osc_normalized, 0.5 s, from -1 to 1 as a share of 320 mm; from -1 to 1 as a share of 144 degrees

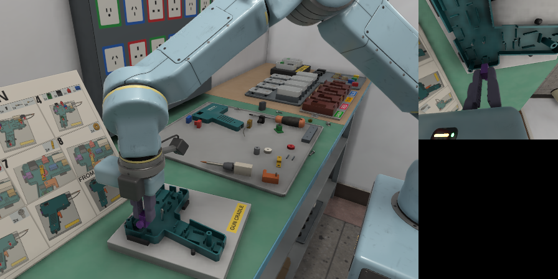R 493 403 74, 0 0 -100, -97 -23 0, 11. Base. Camera 200 674 414, 48 -75 -46, -84 -55 1

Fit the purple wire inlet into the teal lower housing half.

[0.000, 0.001, -0.067, 0.000, 0.000, 0.000, 0.79, 0.000, 0.000, 0.000]
